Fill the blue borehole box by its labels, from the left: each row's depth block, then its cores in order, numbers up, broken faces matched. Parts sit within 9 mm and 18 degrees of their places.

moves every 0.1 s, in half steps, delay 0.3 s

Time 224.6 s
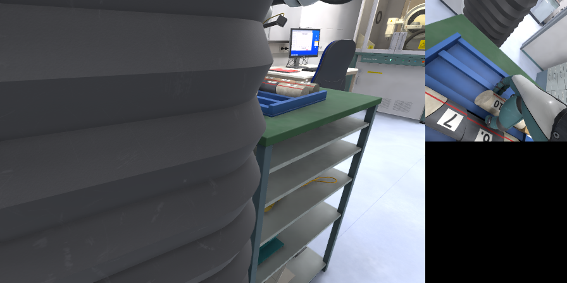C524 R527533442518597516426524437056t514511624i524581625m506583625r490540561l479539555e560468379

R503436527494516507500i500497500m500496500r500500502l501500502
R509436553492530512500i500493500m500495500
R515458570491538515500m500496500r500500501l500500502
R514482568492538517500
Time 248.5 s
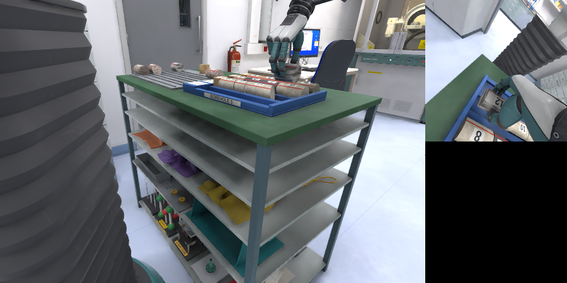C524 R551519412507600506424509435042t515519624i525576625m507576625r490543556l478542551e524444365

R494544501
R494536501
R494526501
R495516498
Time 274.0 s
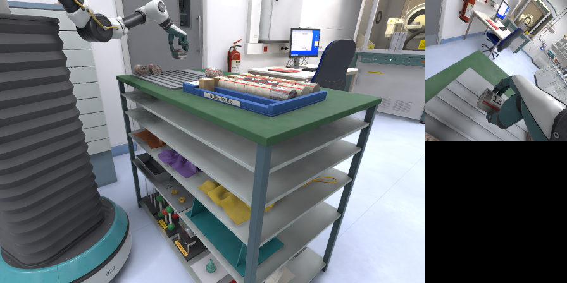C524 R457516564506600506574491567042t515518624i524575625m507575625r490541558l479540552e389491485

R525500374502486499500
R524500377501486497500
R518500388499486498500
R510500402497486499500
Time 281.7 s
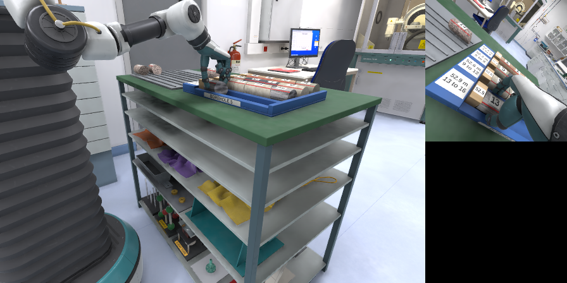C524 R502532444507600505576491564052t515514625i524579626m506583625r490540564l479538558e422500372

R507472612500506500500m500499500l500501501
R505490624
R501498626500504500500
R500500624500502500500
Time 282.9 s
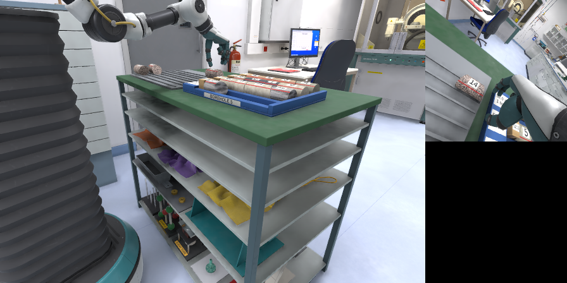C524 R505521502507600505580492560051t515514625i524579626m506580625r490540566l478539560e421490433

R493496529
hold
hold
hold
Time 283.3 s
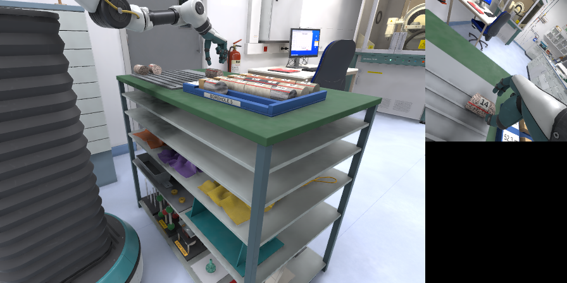C524 R503522516507600505580492560051t515514625i524579626m506580625r490540566l478539560e422480444

hold
hold
R497498499
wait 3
R497508499t500497500i500503500m500503500
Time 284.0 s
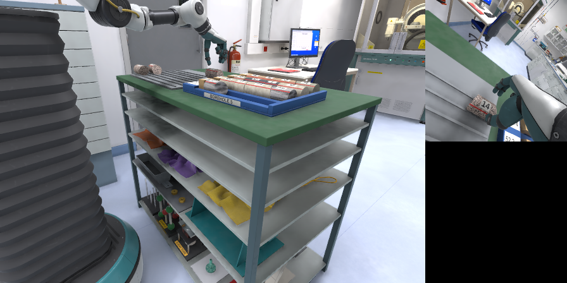C524 R503522517507600505580491560051t515514625i524579626m506580625r490540566l478539560e422479445

R497520499
R497536497500498500500i500503500
R496542500
R496540500
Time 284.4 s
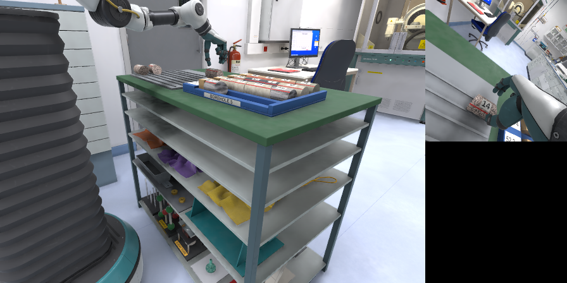C524 R503523517507600505580491560053t515513625i524581626m506581625r490540566l478539560e422479445

R496532500
R497520499
R497512499
R497504499
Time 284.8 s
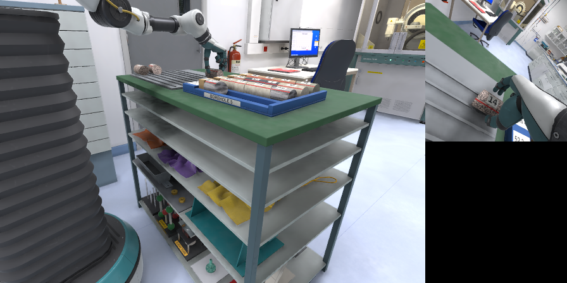C524 R503531517507600505579492560056t515511625i524583626m506583625r490540566l478539560e422480444

hold
hold
hold
Rt500505500i500495500m500495500
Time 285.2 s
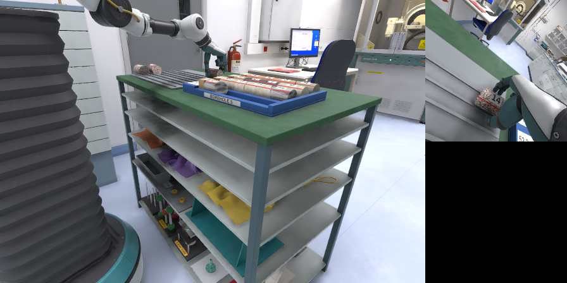C524 R503534516507600505579491560056t515511625i524583626m506583625r490540566l478539560e423479444

hold
Rt500505500i500495500m500495500
Rt500504500i500495500m500500501
Rt500504500i500495500m500501500
Rt500505499i500497499m500497499
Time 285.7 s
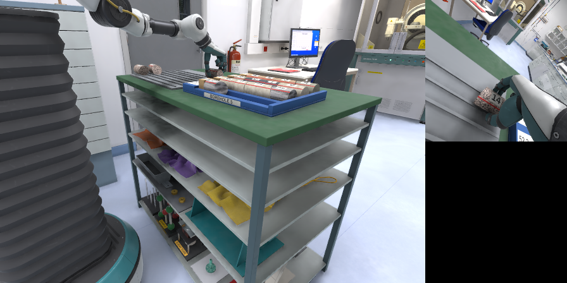C524 R503534516507600505579491560048t515515625i524579626m506579625r490540566l478539560e423479444

Rt501518496i499491498m500490497r500500498l501500498
Rt502530492i498484497m499484496r500500497
R498492501t503534489i498482496m499483495r500500497l501500497
R497482499t503535489i498480496m499482495r500500497
R497464499r500500497l501500498
R498434496m500483495r500500497l501500498
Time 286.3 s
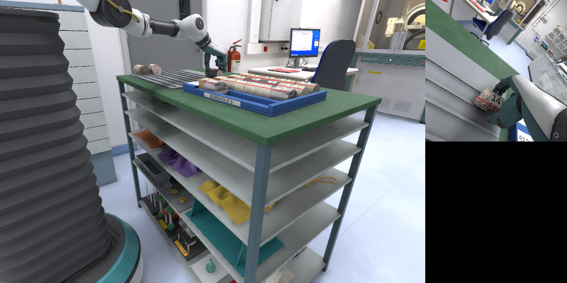C524 R503534516507600505579491560043t515519624i524576625m506577625r490540564l479539558e423479444

R502412488r500500497l500500498
R510408461
R517424428500502500500r500501497l500500498
R520452400
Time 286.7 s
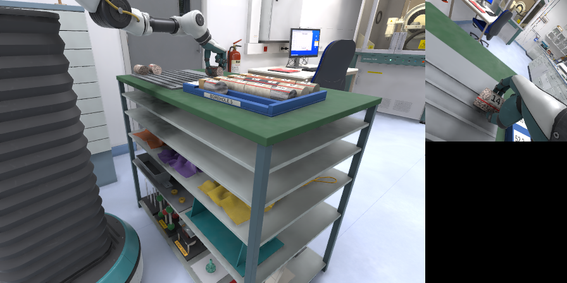C524 R503529516507600505579491560042t515518624i523575625m506575625r490540561l479539555e422480444

R519476387
R517492382500498500500r500501499l500501499
R513498383
R512498384500496500500
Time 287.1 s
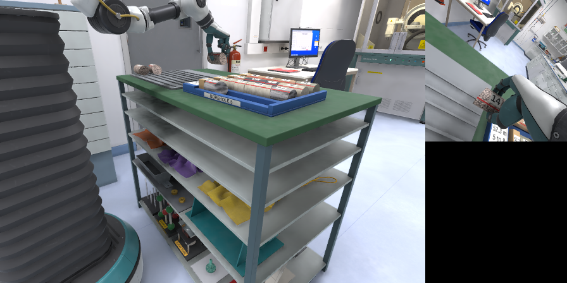C524 R506516505507600506580491560042t515518624i523575625m506576625r490541558l479539553e423485437

R510500385r499501499l500501499
R512498384500498500500
R512498384502498499500
R511496382
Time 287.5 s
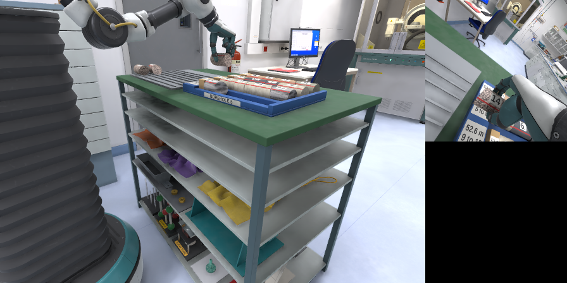C524 R510516482507600506579491561042t515518624i523575625m506576625r490541557l478540552e426495419

R509498383500498500500
R510498385499498498500
R507500388497498499500
R503500401498496501500
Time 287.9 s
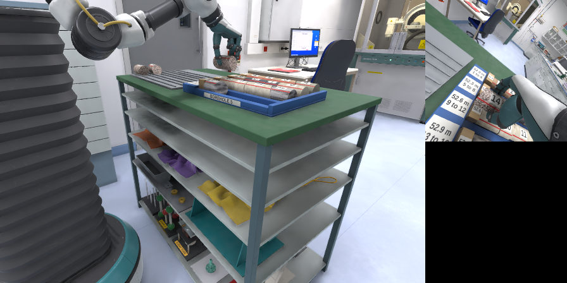C524 R512517460507599507578490562042t515518624i523575625m506576625r490542556l478541551e431497394

R500498418
R498496440
R496496460498498501500
R497496482
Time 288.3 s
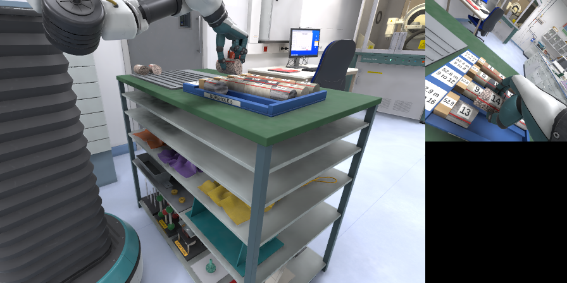C524 R514518438508600506577490563042t515518624i523575625m506576625r490542556l478541551e435490366

R498496494
hold
hold
hold
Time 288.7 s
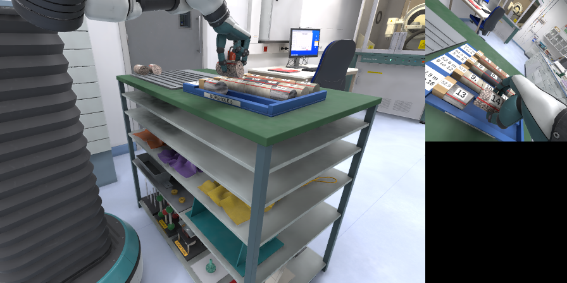C524 R514518429507600506576491564042t515518624i523575625m506576625r490542556l478541551e437481353

R498504501
R499516498503500501500
R500532500
R500544500
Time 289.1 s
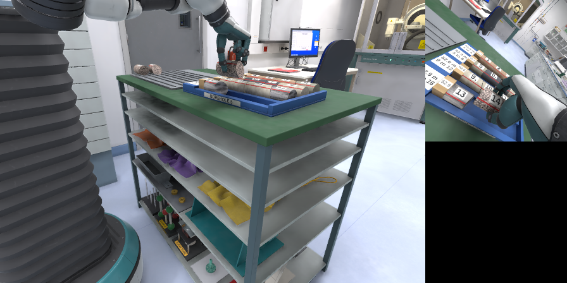C524 R514518429507600505576491564042t515518624i523575625m506576625r490542556l478541551e437481353

R496548502
R496544502
R493536505
R494526507
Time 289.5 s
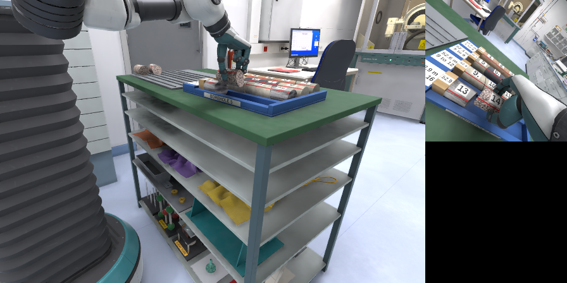C524 R515526429506600507576491564042t515518624i523575625m506576625r490542556l478541551e435484355

R494516507
R495508504
hold
hold
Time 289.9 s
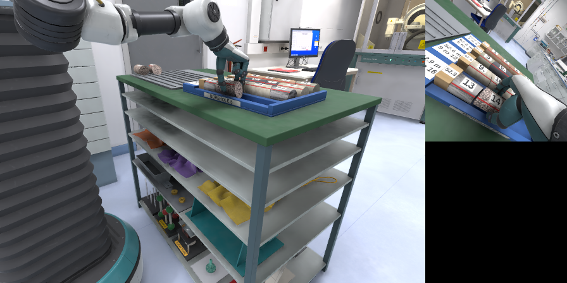C524 R514533430506600507576491564042t515518624i523575625m506576625r490542556l478541551e431489359

hold
hold
hold
hold
R497494503
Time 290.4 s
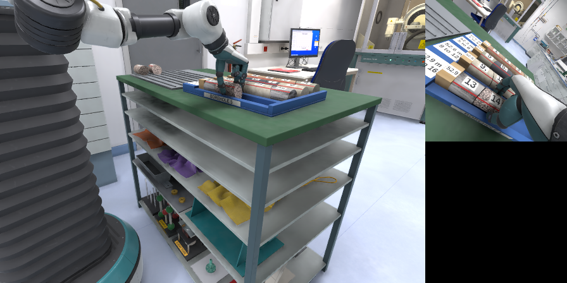C524 R514535430506600507576491564042t515518624i523575625m506576625r490542556l478541551e430490360

hold
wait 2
R498496501t502527493i499486497m500488497r500501500
Rt500510498i500495499m500496499
Rt500499500i500501500m500501500r500499500
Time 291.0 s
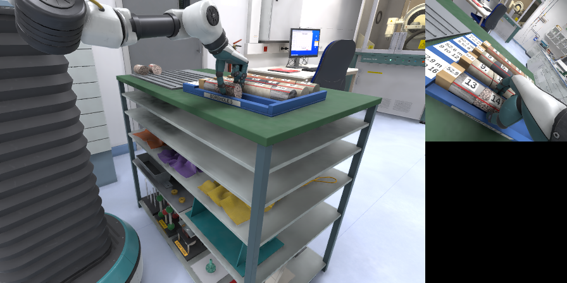C524 R514535430506600507576491564042t515518624i523575625m506575625r490542556l478541551e430490360

Rt500497500i500503500m500503500r500499500
Rt500496500i500505500m500505500
hold
R498496501i500501500
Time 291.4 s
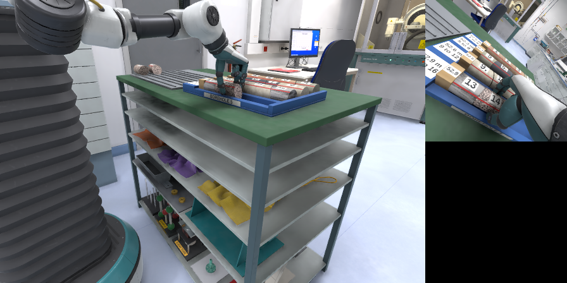C524 R514535430506600507576491564045t515516624i524577625m506577625r490542556l478541551e430491360

R498484501
R497466503500502500500
R496442517500508500500t500498500i500499500m500499500r500499502l500499501
R496428536498518501500t500499500m500498500r500499503l500499503
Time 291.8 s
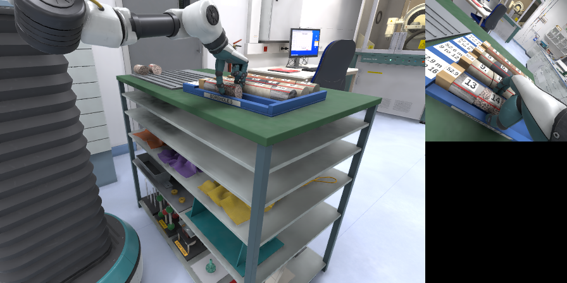C524 R514534430506600507576491564052t515513624i524581625m506581625r490542556l478541551e431490360

R491440567497534503500t500501500r500499507l501498504
R488464594496548506500l501499505
R481486614497556508500r500500504
R479496620495560509500r500500502l500500503
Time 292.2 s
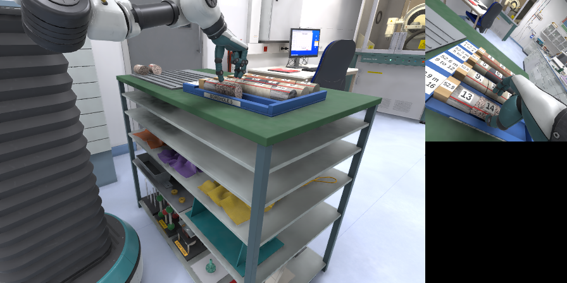C524 R514524434507600506581491558052t515512624i524580625m506580625r490541559l478540553e432490361

R477500610495556509500r500500502
R477502594496548506500r500500502l500500502
R480500565497532503500l501500501
R484500544498520501500
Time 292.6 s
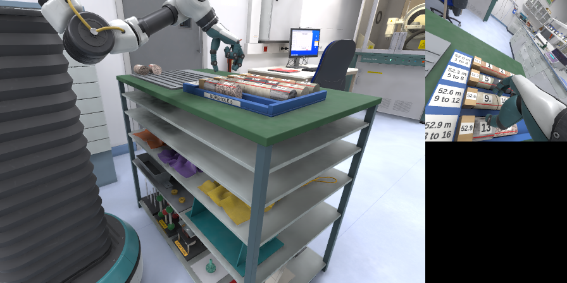C524 R510521454502600502597497525051t515513624i524580625m506579625r490540564l478539558e426500396

R490498522498510501500
R493498509
hold
hold
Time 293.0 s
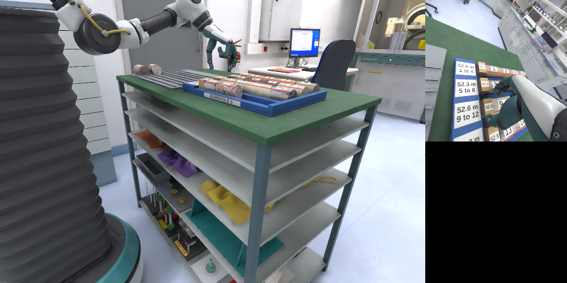C524 R507522466500600500600500505051t515513624i524580625m506579625r490540566l479539559e422498418

B500501502
B500504511
B500508524
B500512537
B500516549
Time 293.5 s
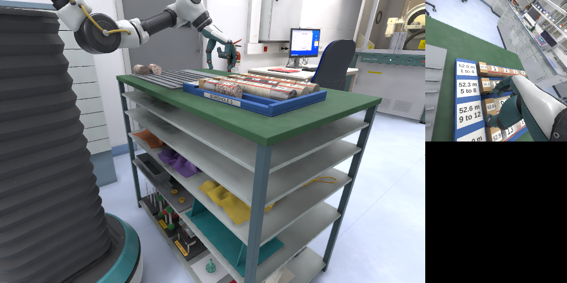C524 R507522467500600500600500504051t515514624i524580625m506579625r490540566l479539559e421497420

B500520559
B499523568
B499524574
B499525577
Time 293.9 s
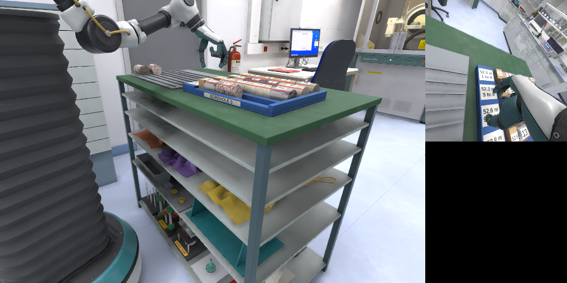C524 R498522486500600500599500514051t515514624i524580625m506579625r490540566l479539559e417497430

B499526578
B499525575
B499523571
B499521566
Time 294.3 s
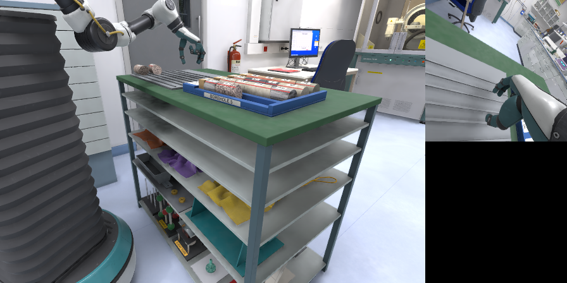C524 R472522522500600500594500535051t515514624i524580625m506579625r490540566l479539559e405497450

B499519556
B500515545
B500511533
B500506520
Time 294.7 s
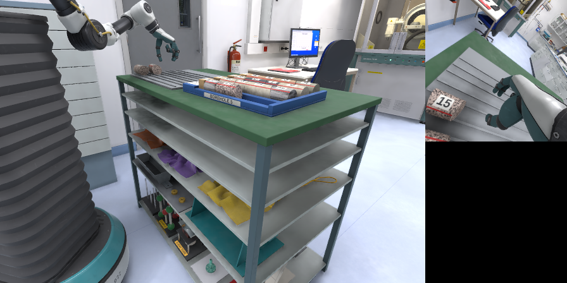C524 R440522551500600500584500554051t515514624i524580625m506579625r490540566l479539559e390497467

hold
hold
hold
hold
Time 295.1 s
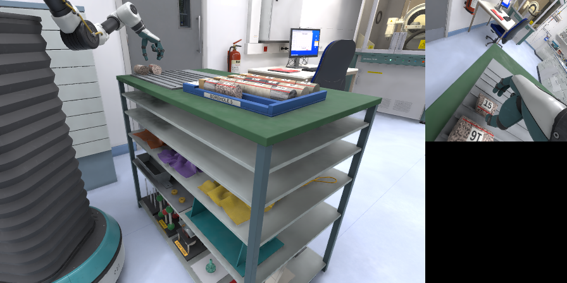C524 R421522563500600500578500562051t515514624i524580625m506579625r490540566l479539559e381497474

hold
R498506496t500499500i500502500m500502500
R503520492500502500500
R507536491
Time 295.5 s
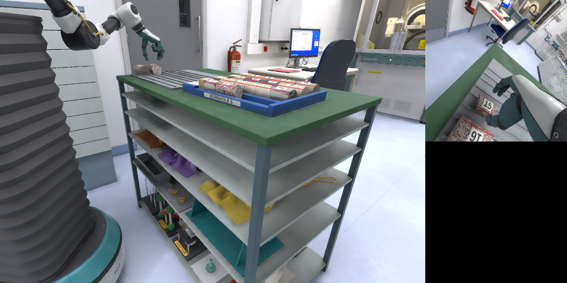C524 R422522563500600500578500562051t515514624i524580625m506579625r490540566l479539559e381497474

R505544491
R502542495500502500500
R498534496
R497522499
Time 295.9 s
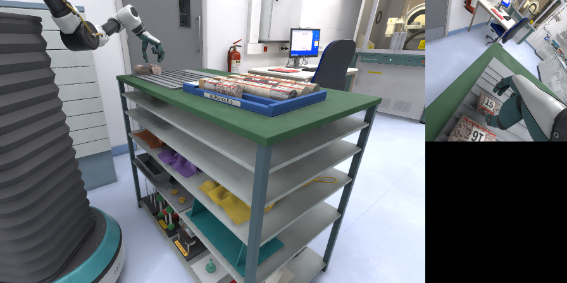C524 R422525563500600500579500562053t515513624i524581625m506581625r490540566l479539559e381498473

R497514497
hold
R497500499
hold
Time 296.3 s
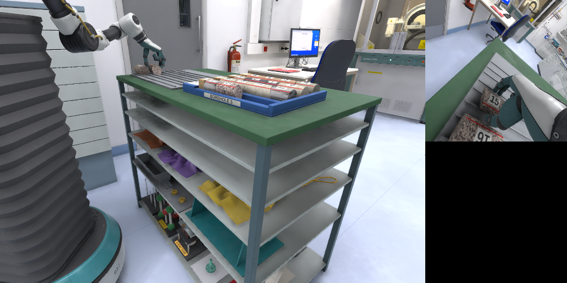C524 R423533562500600500579501561053t515513624i524581625m506581625r490540566l479539559e381499471

hold
hold
Rt500505500i500495500m500495500
hold
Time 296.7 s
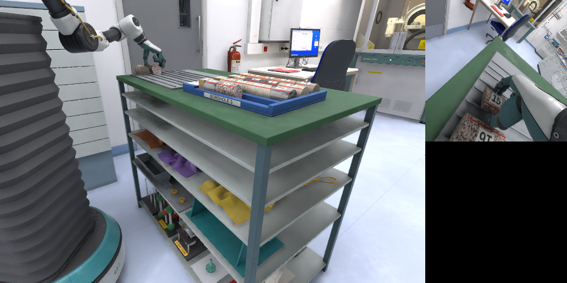C524 R423534562500600500579500561053t515513624i524581625m506581625r490540566l479539559e381499471

Rt500505500i500495500m500495500
Rt500499500i500498500m500499500
Rt501512498i499494499m500494498r500500499l500500499
Rt502526494i499488498m500488497r500500497l500500497
Rt503536489i498482496m499483495
Rt503534490r500500497l501501497
R499488498t503535489i498481496m499482495r500500497
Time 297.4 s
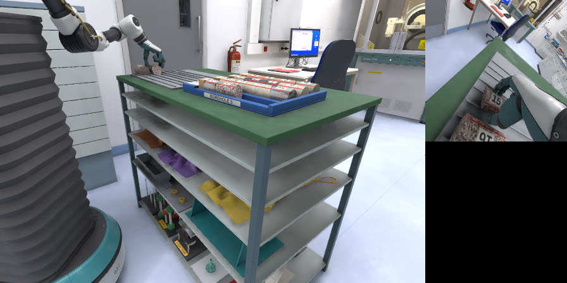C524 R423534562500600500579500561044t515517624i523576625m506577625r490540565l479539559e381499471

R499472498l501501498
R500446496502496499500i499481496r500500497l500500498
R505416491502492499500
R522410475503476497500r500501497l500500498
